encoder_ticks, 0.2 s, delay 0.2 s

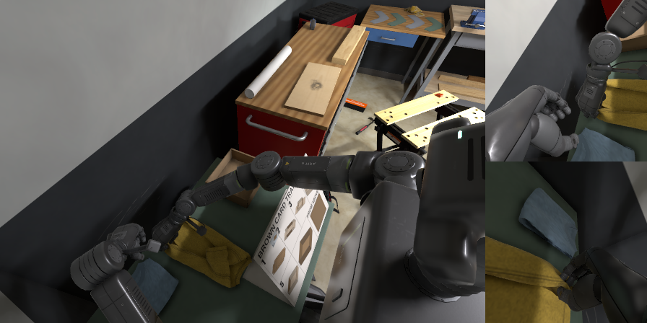R joints 64 5 -94 39 109 -28 -62, 595 30 818, 22 2 -97, 30 95 9, 8, tips 15 37 124, 21 60 125, 4 59 124, -13 56 122, -28 58 109. L joints 45 13 -21 84 42 -88 -21, 564 113 1013, 0 0 -100, -69 73 0, 35, tips 15 -22 125, 21 -72 125, 4 -72 125, -12 -73 122, -28 -75 109. Torso joints 396. Base. Camera 170 188 1689, 31 -57 -76, -89 -46 -2
2774,2103,974,2492,3293,1729,1346,8,15,37,124,21,60,125,4,59,124,-13,56,122,-28,58,109,2562,2195,1812,3004,2529,1051,1814,35,15,-22,125,21,-72,125,4,-72,125,-12,-73,122,-28,-75,109,396,0,0,2048

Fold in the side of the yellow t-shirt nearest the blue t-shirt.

2780,2108,966,2502,3286,1734,1367,0,18,61,113,20,47,120,5,53,123,-13,55,122,-28,57,109,2562,2195,1812,3004,2529,1051,1814,35,15,-22,125,21,-72,125,4,-72,125,-12,-73,122,-28,-74,109,396,0,0,2048
